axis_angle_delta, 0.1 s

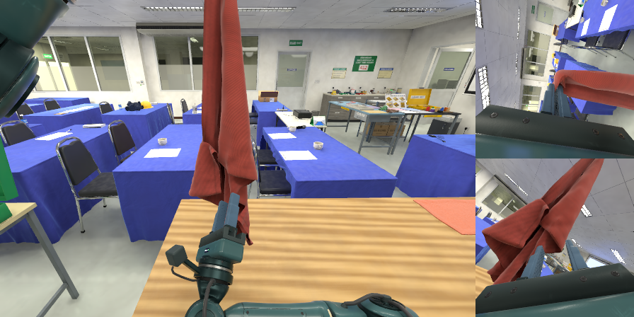R 474 21 1186, 89 -15 43, -44 -52 73, 43. L 599 47 1641, 98 0 -18, -18 0 -98, 4. Base. Head 0 24. Camera 122 0 1455, 91 0 -41, 0 -100 0

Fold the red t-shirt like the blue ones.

right position: 0.6 -0.1 -0.2; rotation: -0.89 -0.38 -0.25 7.9; gripper: 4.3
left position: 0.0 0.0 0.0; rotation: -0.13 -0.99 -0.05 0.2; gripper: 0.0
base: 0.0 0.0 0.0
